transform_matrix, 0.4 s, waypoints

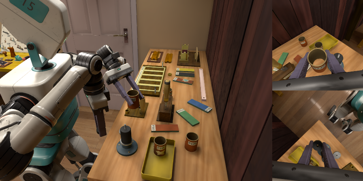R 355 -232 220, 0 0 -100, -48 88 0, 31. L 466 -37 216, 56 -52 -65, -68 -73 0, 53. Base. Camera 538 -739 705, -8 84 -53, 100 7 -4
right matrix: -0.877 -0.481 -0.002 0.355 -0.481 0.877 0.000 -0.232 0.002 0.001 -1.000 0.220; gripper: 0.031
left matrix: 0.472 -0.679 0.563 0.466 -0.441 -0.734 -0.516 -0.037 0.764 -0.005 -0.646 0.216; gripper: 0.053
base: 0.000 0.000 0.000

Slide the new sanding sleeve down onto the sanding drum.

right matrix: -0.877 -0.481 -0.002 0.355 -0.481 0.877 0.002 -0.232 0.001 0.002 -1.000 0.220; gripper: 0.027
left matrix: 0.409 -0.772 0.486 0.438 -0.499 -0.635 -0.589 -0.126 0.764 -0.002 -0.645 0.207; gripper: 0.052
